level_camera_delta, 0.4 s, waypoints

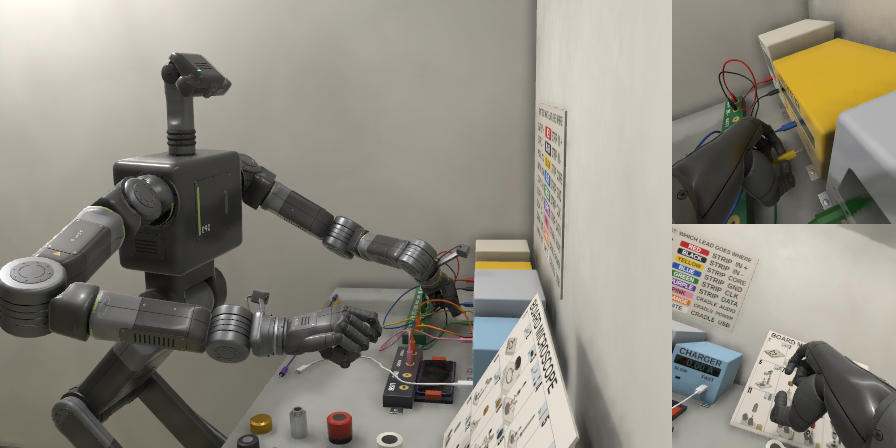R 33 403 914, 74 65 16, 67 -70 -25, 15, tips 17 26 106, 17 68 108, 7 44 74, -10 40 66, -21 39 59. L 275 554 1442, 37 93 -8, -22 0 -98, 1, tips 18 -35 106, 19 -57 107, 7 -45 62, -10 -43 56, -22 -42 51. Base. Camera 1339, -1 21 98, 100 5 0

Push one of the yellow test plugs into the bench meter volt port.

R500500500i499500499m500500500l500500500 L503501498500501502499t500495498i501506497m500500500r500500500l500500500 B500500500
